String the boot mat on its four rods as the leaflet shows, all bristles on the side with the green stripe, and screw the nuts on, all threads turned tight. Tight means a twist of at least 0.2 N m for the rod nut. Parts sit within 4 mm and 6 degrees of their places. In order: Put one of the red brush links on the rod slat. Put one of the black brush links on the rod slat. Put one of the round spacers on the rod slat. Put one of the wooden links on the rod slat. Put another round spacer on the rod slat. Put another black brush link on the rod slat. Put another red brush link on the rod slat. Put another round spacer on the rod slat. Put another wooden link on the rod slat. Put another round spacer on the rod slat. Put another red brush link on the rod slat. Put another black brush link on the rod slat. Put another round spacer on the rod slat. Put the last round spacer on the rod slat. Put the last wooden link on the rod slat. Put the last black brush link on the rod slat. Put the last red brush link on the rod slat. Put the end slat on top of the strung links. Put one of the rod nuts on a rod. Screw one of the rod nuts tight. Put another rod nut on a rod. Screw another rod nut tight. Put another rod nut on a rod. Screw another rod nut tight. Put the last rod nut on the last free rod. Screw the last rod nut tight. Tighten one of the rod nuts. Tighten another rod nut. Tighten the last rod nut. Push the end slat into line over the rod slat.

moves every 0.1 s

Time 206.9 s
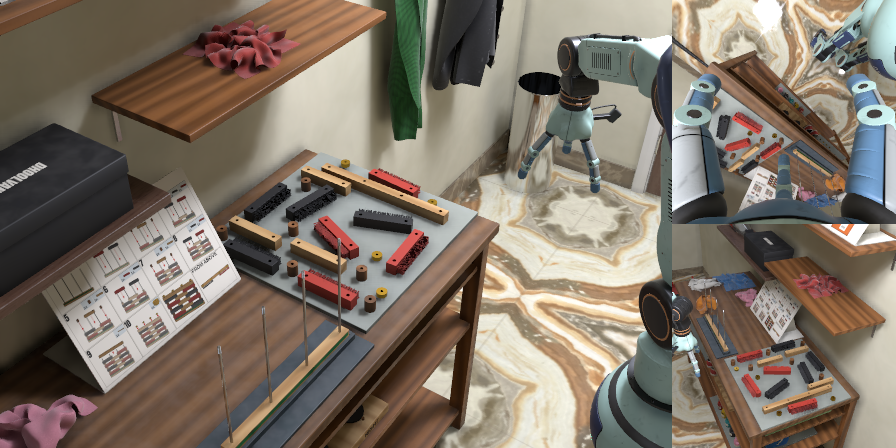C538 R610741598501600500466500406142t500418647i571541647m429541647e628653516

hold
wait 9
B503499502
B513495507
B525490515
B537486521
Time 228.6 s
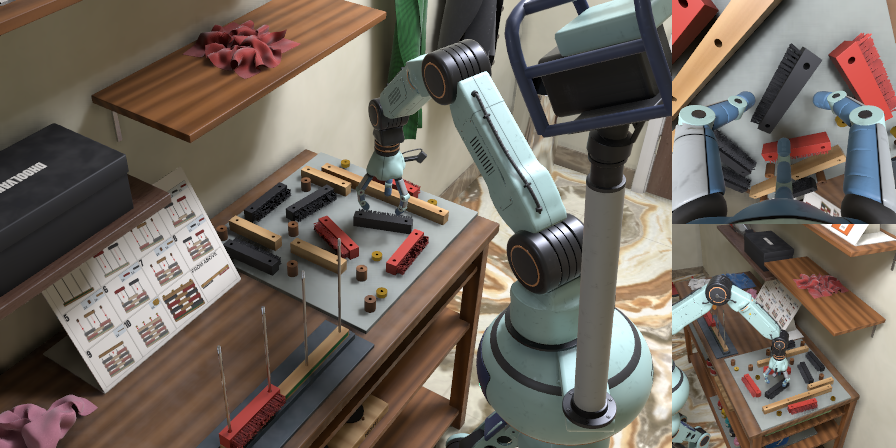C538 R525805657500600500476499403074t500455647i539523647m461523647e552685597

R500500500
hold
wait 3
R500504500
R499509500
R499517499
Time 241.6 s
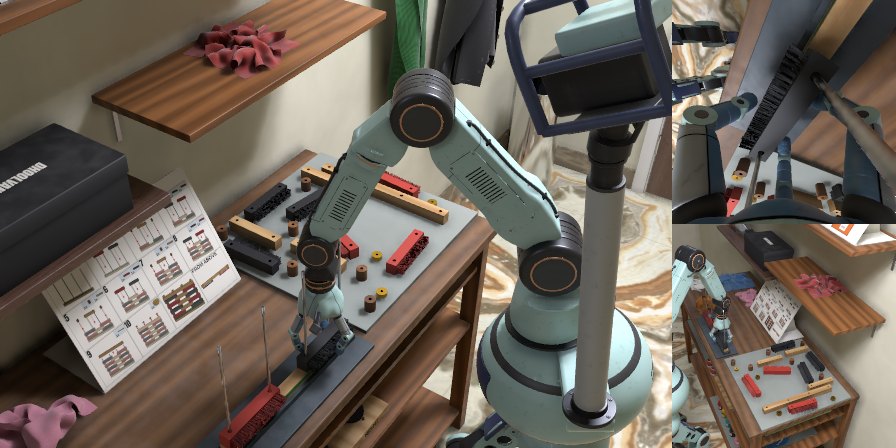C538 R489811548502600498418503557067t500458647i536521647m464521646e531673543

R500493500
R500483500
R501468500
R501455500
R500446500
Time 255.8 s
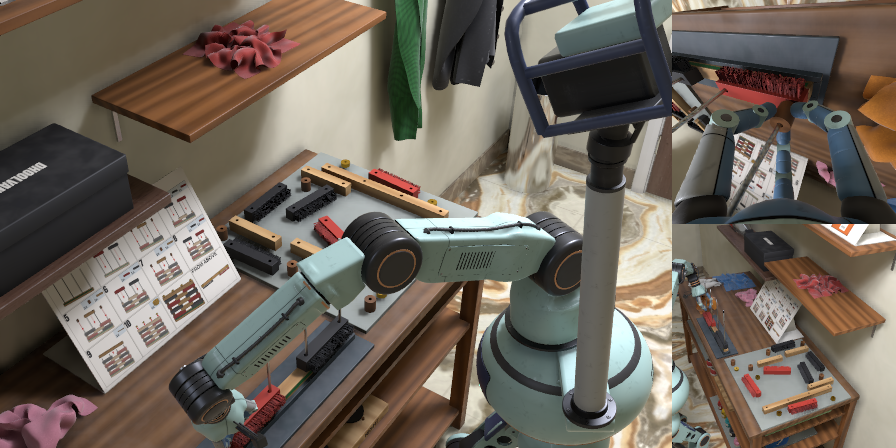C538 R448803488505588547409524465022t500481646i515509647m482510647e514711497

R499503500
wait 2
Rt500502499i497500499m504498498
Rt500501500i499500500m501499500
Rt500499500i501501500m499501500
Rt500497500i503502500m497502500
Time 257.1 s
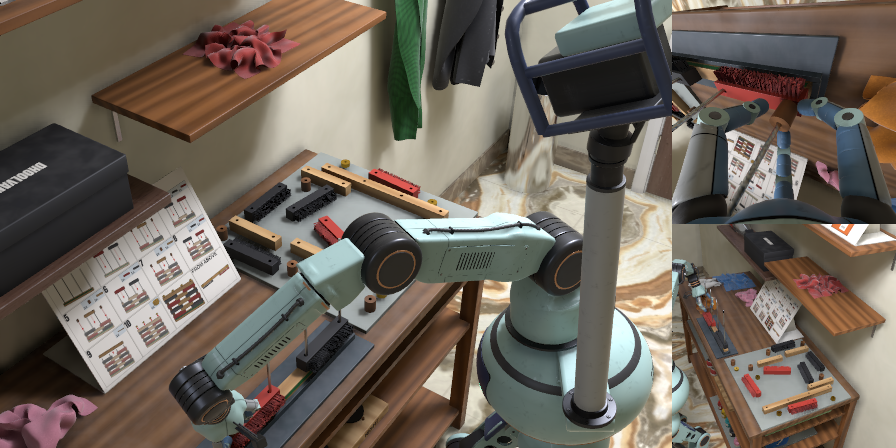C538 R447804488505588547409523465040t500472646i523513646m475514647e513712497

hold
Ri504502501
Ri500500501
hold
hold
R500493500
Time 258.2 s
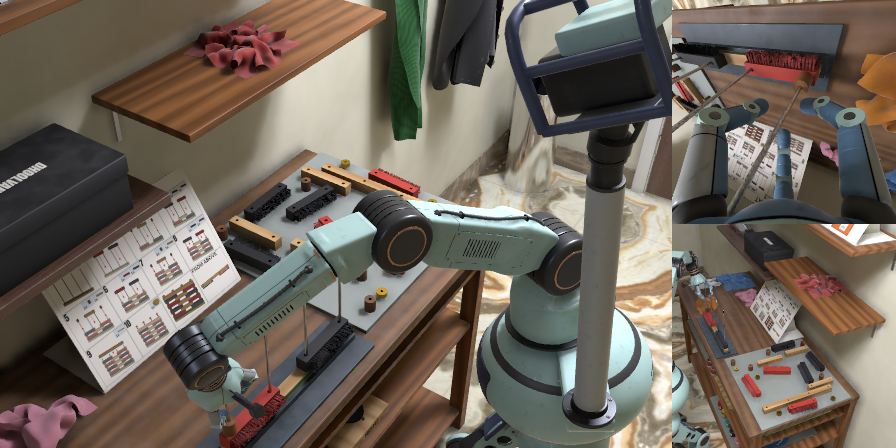C538 R447781488504588547409523464042t500471646i525514647m475514647e517702499

R500440501
R500439500
R500440501
R501444504500499499500
R503452515499498499500
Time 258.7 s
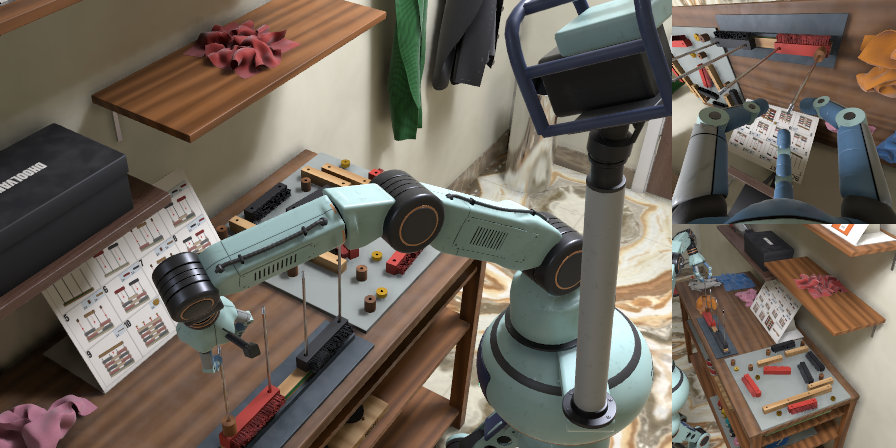C538 R447751488504589546410523464042t500471646i525514647m475514647e521694501

R506466527498498499500t500495500i504503500m496503500
R509484541497497499500
R511499552496496498500
R512509557495495498500t500498500
R512517556494495498500
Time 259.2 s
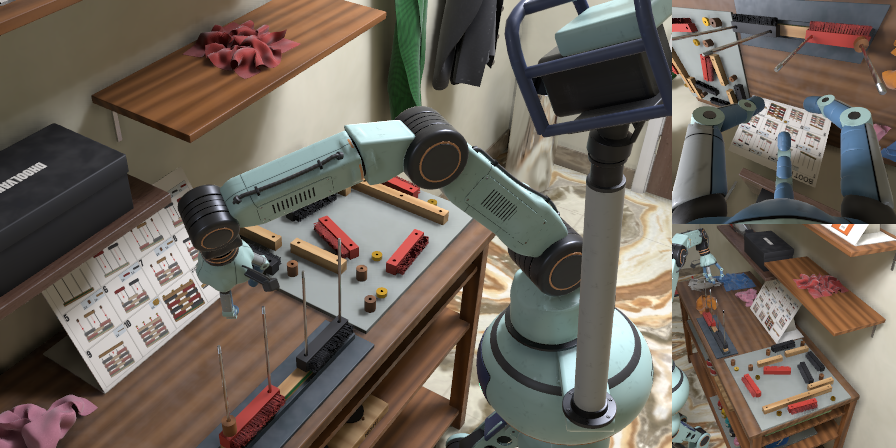C538 R452744512504592540413523456051t500466646i529517647m471517647e531676517

R513521554494495498500
R513524554494494499500
R513526554495494499500
R514527552495495499500
R514528553495495499500
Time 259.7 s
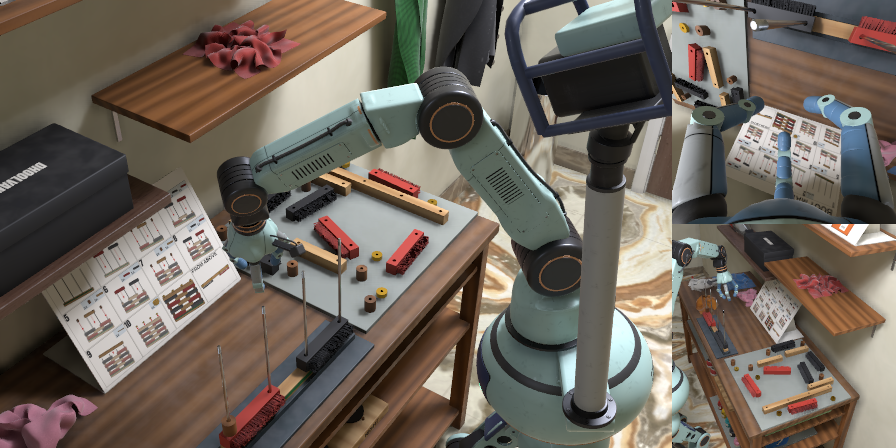C538 R461760545503596529420519444052t500466647i529517647m471517647e539667532

R514528551495494499500
R514529551495494499500
R514529551495495499500
R515529551495495500500
R515529551495494500500
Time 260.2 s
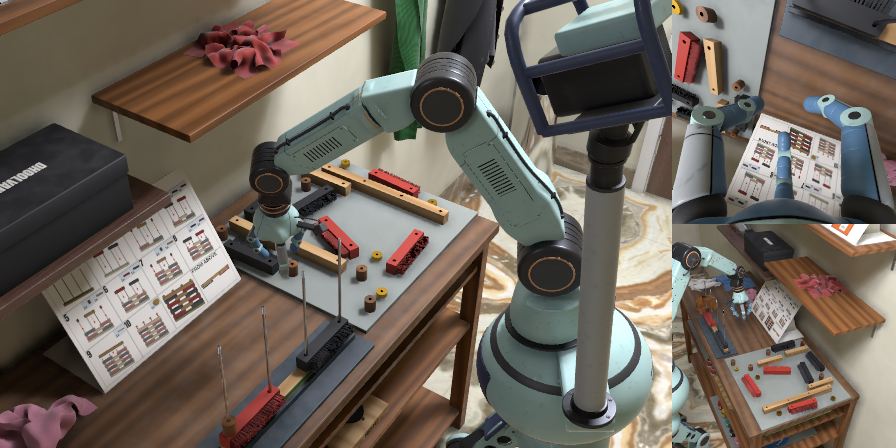C538 R469776573502598519427514434052t500466647i529517647m471517647e540667545

R515529551495494500500
R516530552495494499500
R516529552495494500500
R516528551495494500500
R516529552495494500500
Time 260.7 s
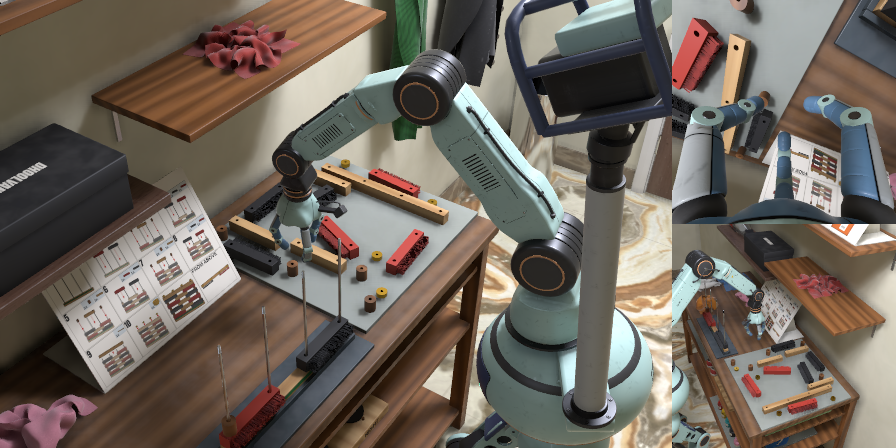C538 R477792601501600508435506424052t500466647i529517647m471517647e536674561

R515529550496494500500
R514527547496495500500
R513524542496495501500
R509518530
R506511518499498500500
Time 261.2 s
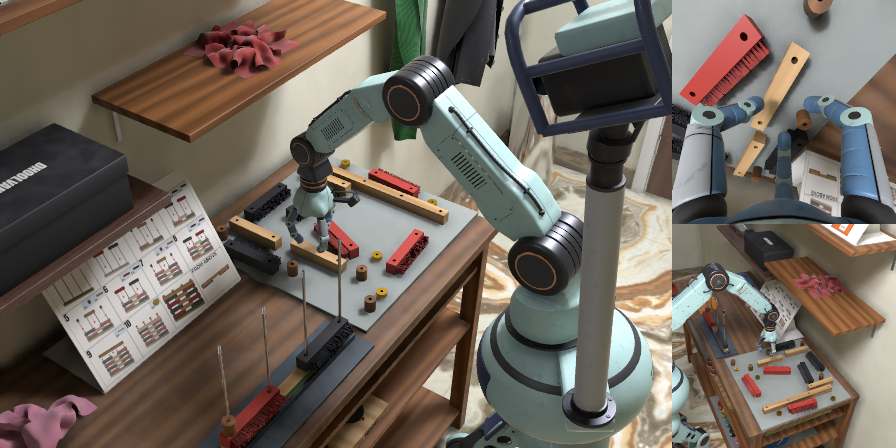C538 R484805623500600500441500419052t500466647i529517647m471517647e533685577

R502504508
hold
R500500500
hold
hold
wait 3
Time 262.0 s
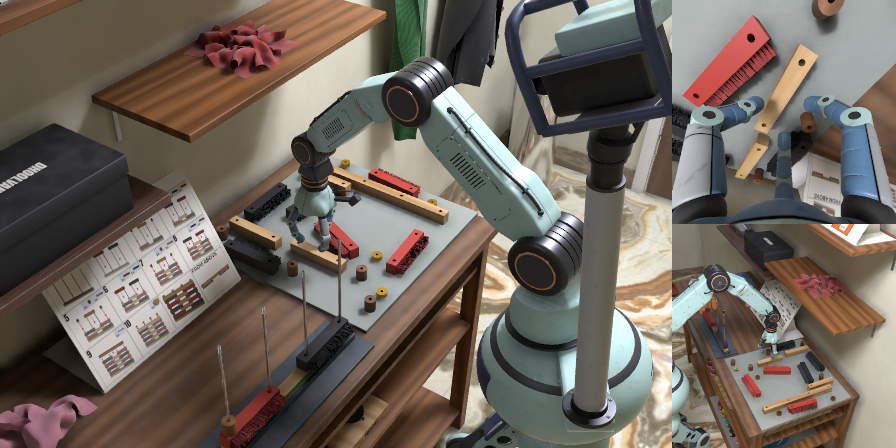C538 R484806624500600500442500419052t500466647i529517647m471517647e533686579

R500504500
R500509500
R500516500
R499521500500499501500
R499522501
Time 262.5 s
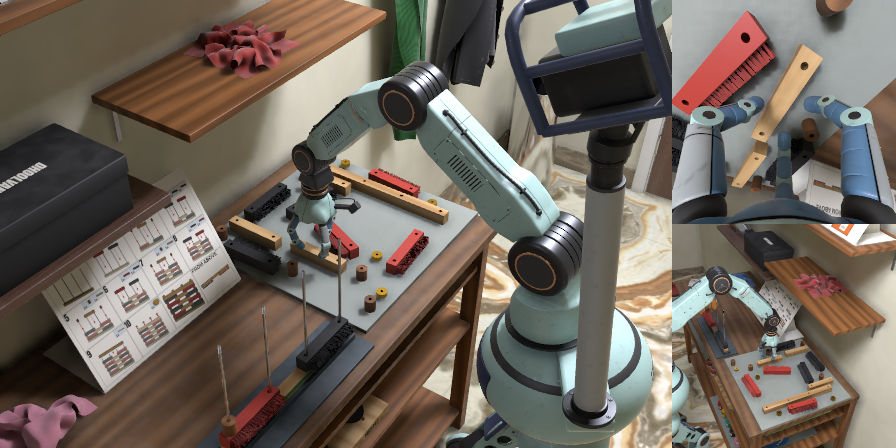C538 R484811624500600500442500419052t500466647i529517647m471517647e531689581

R500520501500500500500
R500514500
R500508500
R500504500
hold
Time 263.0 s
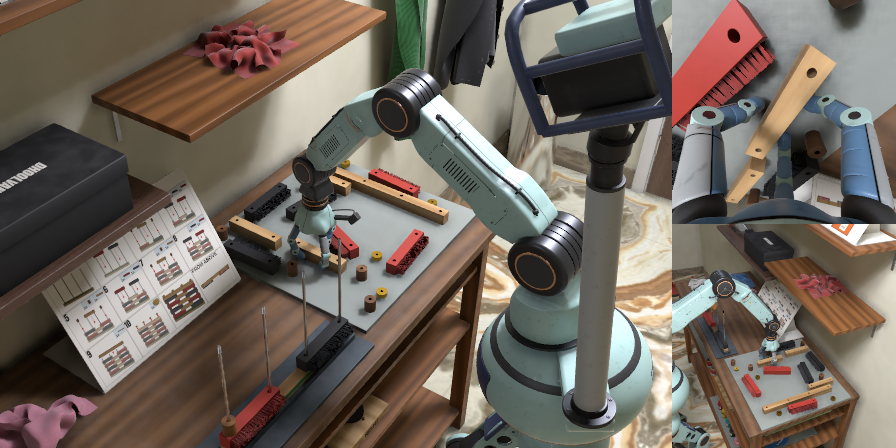C538 R484819624500600500442500418052t500466647i529517647m471517647e529694583

hold
hold
Rt500512500i490494499m510494499
hold
Rt500501500i497498499m503498499
Rt500503498i494496498m506496498
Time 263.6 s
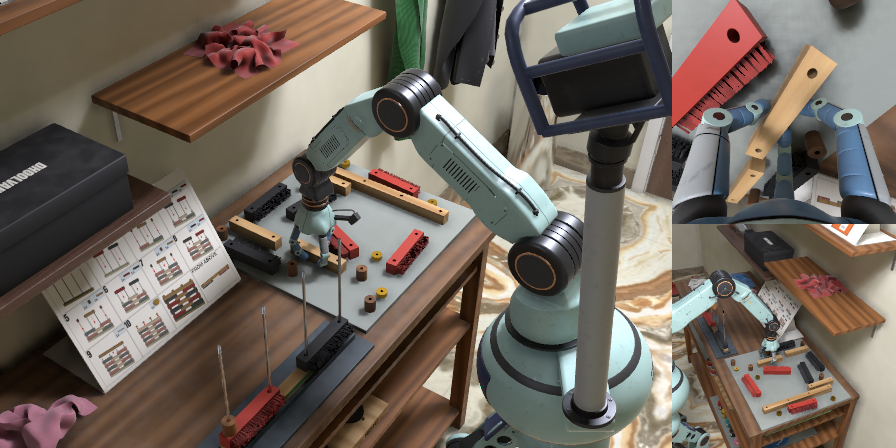C538 R484819624500600500442500418037t500472647i522514646m478514646e529693583

Rt500505497i493495497m507495497
Rt500508498i491494497m509494497
Ri494496498m506496498
Rt500507498i497496499m503496499
Ri499496499m501496499
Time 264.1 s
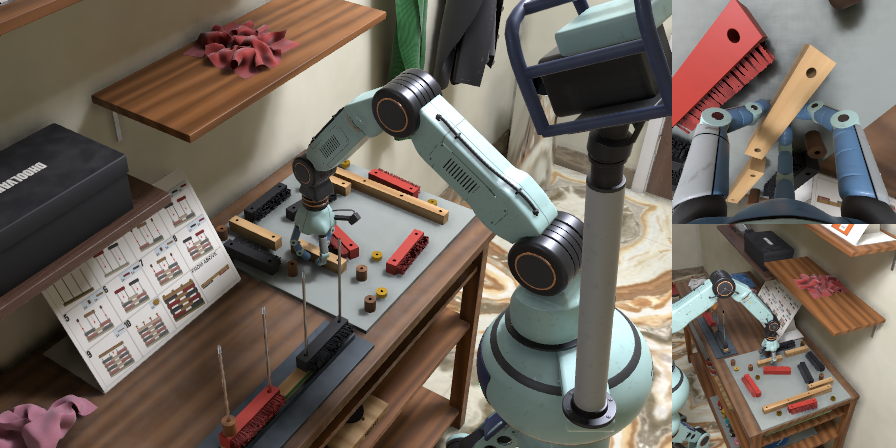C538 R484819624500600500442500418029t500474646i517512645m483512645e529693583

Rm501495499
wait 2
R500492500i500495499m501495499
R500483498500501500500
R500469493500504500500
R500458486500507500500
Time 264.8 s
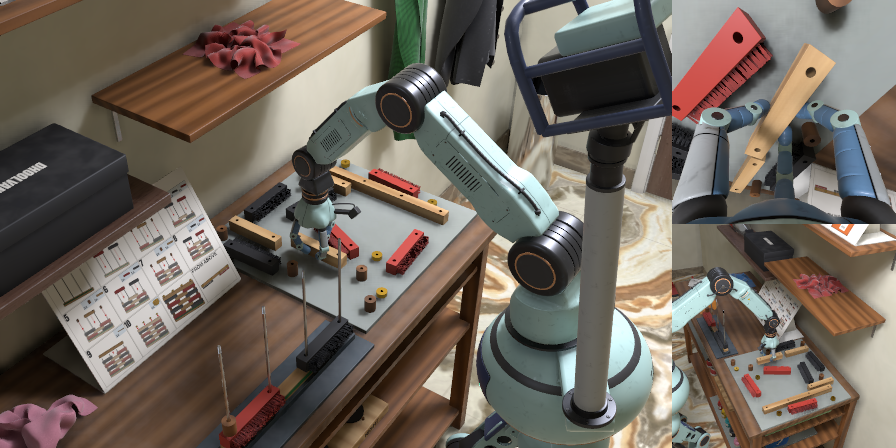C538 R484811623500600500440500420029t500474646i517511645m483511645e531688580

R499451477500511500500i500495499m500494499
R498449468499516499500
R498450463499518499500
R498451461499520499500
R498453460499520499500
